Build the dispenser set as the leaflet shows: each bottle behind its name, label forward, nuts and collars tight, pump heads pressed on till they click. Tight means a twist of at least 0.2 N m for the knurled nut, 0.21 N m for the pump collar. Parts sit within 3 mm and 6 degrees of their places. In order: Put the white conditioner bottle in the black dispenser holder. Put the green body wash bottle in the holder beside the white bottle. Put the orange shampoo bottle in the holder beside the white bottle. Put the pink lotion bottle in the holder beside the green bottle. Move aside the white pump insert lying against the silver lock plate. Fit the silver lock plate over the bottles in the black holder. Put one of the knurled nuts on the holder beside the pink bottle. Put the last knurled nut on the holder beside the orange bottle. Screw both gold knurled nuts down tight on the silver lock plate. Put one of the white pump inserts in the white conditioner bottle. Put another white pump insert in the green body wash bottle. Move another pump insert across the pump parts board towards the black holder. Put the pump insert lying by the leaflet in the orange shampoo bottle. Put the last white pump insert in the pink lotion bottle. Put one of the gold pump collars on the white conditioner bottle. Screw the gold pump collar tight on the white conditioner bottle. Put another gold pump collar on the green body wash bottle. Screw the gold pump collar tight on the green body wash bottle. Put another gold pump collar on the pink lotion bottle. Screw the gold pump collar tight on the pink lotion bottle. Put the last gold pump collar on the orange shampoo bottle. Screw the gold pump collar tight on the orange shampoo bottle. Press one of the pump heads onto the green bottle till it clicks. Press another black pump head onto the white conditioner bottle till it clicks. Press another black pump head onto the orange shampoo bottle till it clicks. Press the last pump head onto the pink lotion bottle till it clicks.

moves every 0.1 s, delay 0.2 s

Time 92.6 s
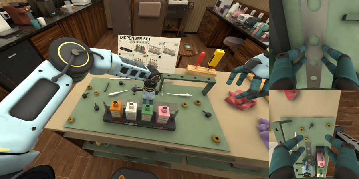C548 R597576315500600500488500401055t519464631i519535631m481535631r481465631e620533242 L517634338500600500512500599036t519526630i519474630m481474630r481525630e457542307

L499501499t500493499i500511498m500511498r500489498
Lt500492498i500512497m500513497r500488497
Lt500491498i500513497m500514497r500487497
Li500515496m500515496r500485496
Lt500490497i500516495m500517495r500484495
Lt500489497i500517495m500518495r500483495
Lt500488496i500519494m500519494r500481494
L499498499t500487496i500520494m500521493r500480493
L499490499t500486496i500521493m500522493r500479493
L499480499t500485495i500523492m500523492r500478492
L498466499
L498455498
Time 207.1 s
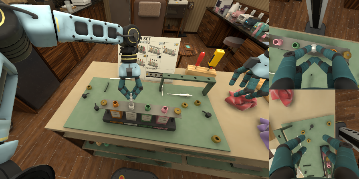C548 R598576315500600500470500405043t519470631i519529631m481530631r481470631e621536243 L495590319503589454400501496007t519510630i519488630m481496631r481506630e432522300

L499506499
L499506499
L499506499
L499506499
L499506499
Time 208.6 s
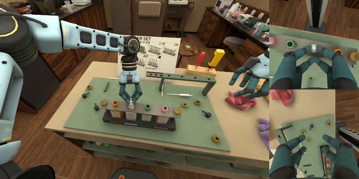C548 R598576315500600500470500405043t519470631i519529631m481530631r481470631e621536243 L495599319503589454400501496007t519511630i519488630m481496631r481506630e433525302

L499503499
hold
hold
hold
L498500498t500489495i500520490m500520488r500481489
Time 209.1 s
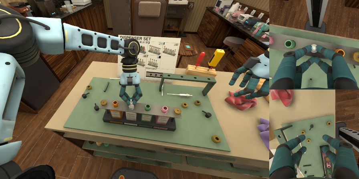C548 R598576315500600500470500405043t519470631i519529631m481530631r481470631e621536243 L495600319503589454400501496007t519511630i519488630m481496631r481506630e433526303

L498500498500499500500t500496499i500507497m500507497r500493497
Lt500501500i500499500m500499500r500501500
L499500499t500503500i500497500m500497500r500503500
Lt500505500i500496500m500495500r500505500
Lt500509500i500492500m500487500r500510500
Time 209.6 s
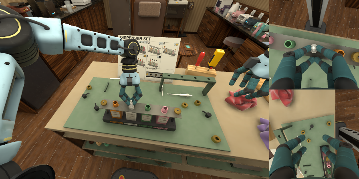C548 R598576315500600500470500405043t519470631i519529631m481530631r481470631e621536243 L495601319503589454400501495012t519513630i519485630m481494631r481509631e433526303

Lt500506500
Lt500502501i500498501m500491500r500507500
hold
Lm500498500
R493503498502502504500t500488500i500513500m500512500r500488500 L498494502502501500500t500510500i500490500m500488500r500511500
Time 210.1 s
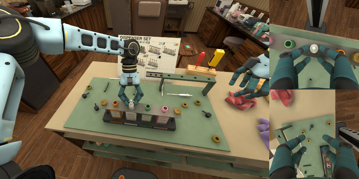C548 R598576315500600500470500405043t519470631i519529631m481530631r481470631e621536243 L495601319503589454400501495024t519520631i519480631m481482631r481519631e433526303

R482510495506505511500t500476500i500525500m500524500r500476500 L497483507505502499500t500511500
R471523498510508520500t500475500i500526500m500526500r500474500 L489473512508503499500
R463538505513511527500 L475466516512504499500
R462549517513511529500 L458468517513504499500
R465555529512511528500 L444474516513504500500e455489480
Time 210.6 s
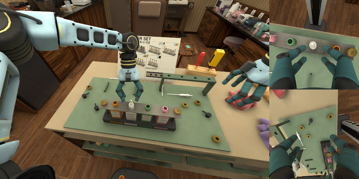C548 R590583315482598510463503407094t519444631i519554631m481554631r481446631e624543238 L491593323503592462400502498044t519530631i519470631m481470631r481529631e430522300

R471557539510509525500 L435481514511504500500e446502481
R478558545508508521500 L431484513511504500500e444509480
R484556547507507518500 L430485513510504501500e444516478
R487554546507506515500 L430485512510504501500e449518476
R490547541506505513500 L430485511510504501500
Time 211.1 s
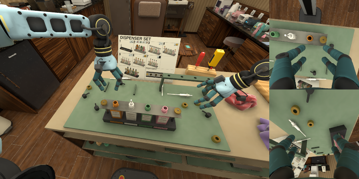C548 R578607332452584525451498413099t519442631i519558631m481558631r481442631e624548244 L466585330503598479400504504044t519530631i519470631m481470631r481530631e408521291

R492538533505504510500 L430485511511504502500
R494526522504503507500 L432486511510504502500
R496513512 L436487510509504502500
L445489508508503502500
L456491506507503502500
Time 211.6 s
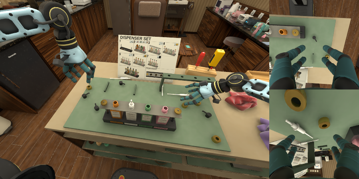C548 R574622345442575532447495415099t519442631i519558631m481558631r481442631e620554256 L437578336502600493401503511045t519530631i519470631m481470631r481530631e390529278

L470494503
L484496502
L494498500501500501500
hold
L500500499
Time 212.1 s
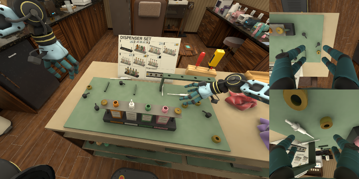C548 R574622345442574533447496415099t519442631i519558631m481558631r481442631e620554256 L425576338501600499401501513044t519530631i519470631m481470631r481530631e385533274

hold
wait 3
L501500499
hold
hold
hold
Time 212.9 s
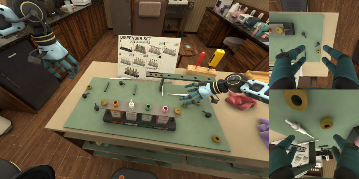C548 R574622345442574533447496415099t519442631i519558631m481558631r481442631e620554256 L425576338500600500401500513044t519530631i519470631m481470631r481530631e385533274

R496506502
R492512504
R489515506500501500500
R488515505e494503513
R489514504e494503512
R490512502e495502511 L500499498
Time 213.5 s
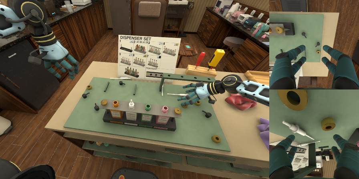C548 R572626347442574533447496415099t519442631i519558631m481558631r481442631e618556260 L425576338500600500401500513044t519530631i519470631m481470631r481530631e385533274

R492508498
R495503493
R497500490
R498499489
R498500489
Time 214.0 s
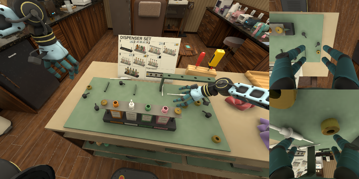C548 R568630347442574534446496416099t519442631i519558631m481558631r481442631e617556260 L425576338500600500401500513044t519530631i519470631m481470631r481530631e385533273

R500499491
R504494493
R508488494
R513483493
R515481491
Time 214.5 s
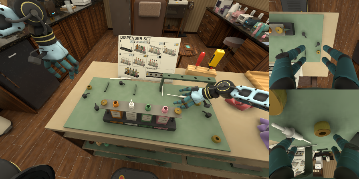C548 R568629344442574534446496416099t519442631i519558631m481558631r481442631e619555257 L425576338500600500401500513044t519530631i519470631m481470631r481530631e385533274

R511485493
hold
hold
hold
R500499499
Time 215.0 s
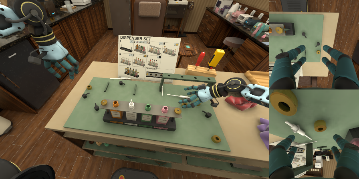C548 R573623341442574534446496416099t519442631i519558631m481558631r481442631e621554253 L425576338500600500401500513044t519530631i519470631m481470631r481530631e385533274

hold
hold
R510496499502495503500t500506500i500493500m500493500r500506500
R522493501504489507500t500512500i500487500m500487500r500512500
R536496506507483511500t500512500i500487500m500487500r500512500
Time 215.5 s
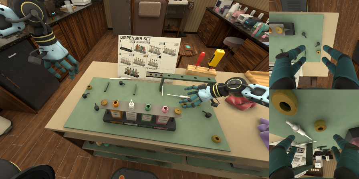C548 R574623341441574533447496415096t519444631i519556631m481557631r481443631e621554253 L425576338500600500401500513044t519530631i519470631m481470631r481530631e385533274

R544501512509481514500t500512500i500488500m500487500r500512500
R542506515509483514500t500512500i500488500m500487500r500512500
R533507514508487512500t500512500i500488500m500488500r500512500
R519505509506492507500t500512500i500488500m500488500r500512500
R508502503t500512500i500488500m500488500r500512500
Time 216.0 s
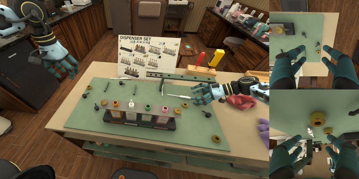C548 R590623346421557523471499404054t519466631i519536631m481535631r481463631e615564262 L425576338500600500401500513044t519530631i519470631m481470631r481530631e384533273

Rt500507500i500489500m500489500r500512500
Rt500505500i500495500m500495500r500505500
Rt500504500i500495500m500496500r500505500
Rt500504499i500495499m500495499r500505499
R494503501t500501500i500498500m500498500r500503500
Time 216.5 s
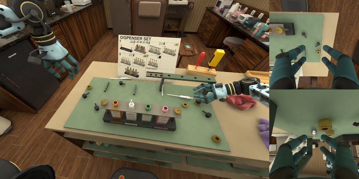C548 R592624347420556523473500404033t519476631i519525631m481525631r481474631e613566266 L425576338500600500401500513044t519530631i519470631m481470631r481530631e385533274

R484509503
R477514505
R476516505
R481513504500501500500
hold
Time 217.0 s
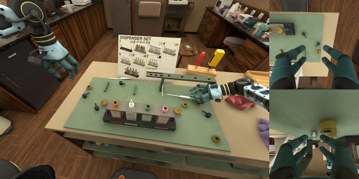C548 R586628349420556522473500404029t519477631i519523631m481523631r481477631e612568267 L425576338500600500401500513044t519530631i519470631m481470631r481530631e385533274

hold
hold
hold
R500499499500499500500t500505500i500495500m500495500r500505500
hold
Rt500505500i500495500m500495500r500505500
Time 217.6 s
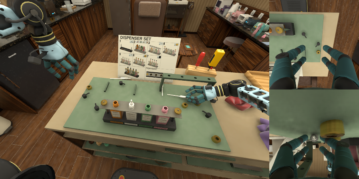C548 R583630349420556523473500404027t519478631i519522631m481522631r481478631e611569268 L425576338500600500401500513044t519530631i519470631m481470631r481530631e385533273

Rt500505500i500495500m500495500r500505500
R499500499500501500500t500505500i500495500m500495500r500505500
Rt500505500i500495500m500495500r500505500
Rt500505500i500495500m500495500r500505500
Rt500505500i500495500m500495500r500505500
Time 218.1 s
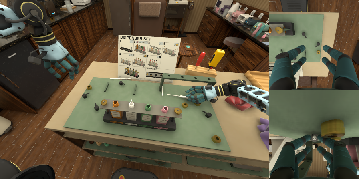C548 R583630349420556523473500404013t519486631i519515631m481515631r481485631e611569268 L425576338500600500401500513044t519530631i519470631m481470631r481530631e385533273

Rt500500499i500500499m500495500r500505500
Ri500500499m500495500r500505500
Rm500495500r500505500
R500499498501499500500t500503499i500495498m500497498r500504498
Rt500510496i500485494m500488493r500513493
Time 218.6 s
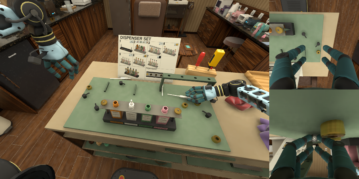C548 R583630349420556523472500404011t519487631i519514631m481508631r481492631e611569268 L425576338500600500401500513044t519530631i519470631m481470631r481530631e385533273

Rt500514495i500480491m500483490r500518490
R502493497501500499500i500480491
R505483493503499497500t500512495m500483491r500517491
R500469487508496493500i500480490r500517490
R485456481516491486500t500513494i500479490m500482490e525465467
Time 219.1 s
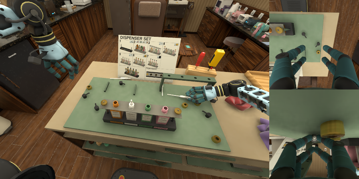C548 R583629349421556523473501404007t519489630i519513631m481506630r481495630e613567266 L425576338500600500401500513044t519530631i519470631m481470631r481530631e385533273

R469447476522486481500i500478489m500481489r500519489
R458443473525482477500t500515492i500475487m500479487r500521487
R453443472526480475500t500516492i500474486m500477486r500522486
R452443473526479474500
R451444472525477474500
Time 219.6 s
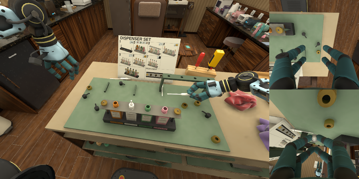C548 R574611341432568527493531405006t519490630i519513631m481505630r481495630e622554251 L425577338500600500401500513044t519530631i519470631m481470631r481530631e385533274

R450445472524476473500
R449448471523474471500
R447450470522473469500e489467512
R446453469520471468500
R444456468519470466500
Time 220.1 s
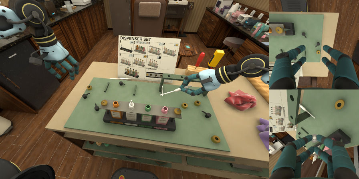C548 R551586328454582535546555431006t519490630i519513631m481505630r481495630e622544247 L425577338500600500401500513044t519530631i519470631m481470631r481530631e385533274

R443459467517469465500
R442462467516467464500
R443467467513467464500
R445473469511469465500e440448526
R454484473507474470500e444458520
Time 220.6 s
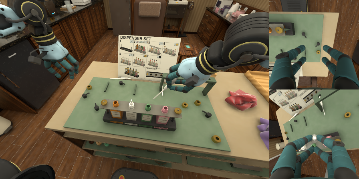C548 R530569316479588542589534471006t519490630i519512631m481505630r481495630e607522260 L425576338500600500401500513044t519530631i519470631m481470631r481530631e385533274

R467499480505481478500e456473514
R481506488502488487500e473487510
R493507494
R499503497
hold
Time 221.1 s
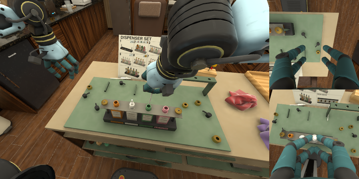C548 R515566308499589546600500504006t519490630i519512631m481505630r481495630e590510266 L426576338500600500401500513044t519530631i519470631m481470631r481530631e386533274

hold
hold
R500501500502500499500
R500503502503500498500
R500504502
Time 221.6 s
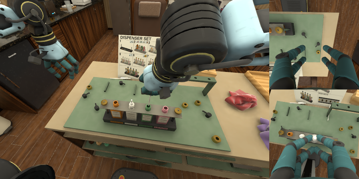C548 R514566307498589546600500504006t519490630i519512631m481505630r481495630e590510266 L425576338500600500401500513044t519530631i519470631m481470631r481530631e385533274

R500504501
R500509499
R501516499
R501528498
R501538498
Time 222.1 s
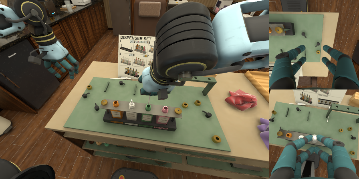C548 R514569308500587548600498504006t519490630i519512631m481505630r481495630e588510267 L425576338500600500401500513044t519530631i519470631m481470631r481530631e385533274

R501542498
R501540498
R501532498e493505510
R501523498e494503507
R501512498
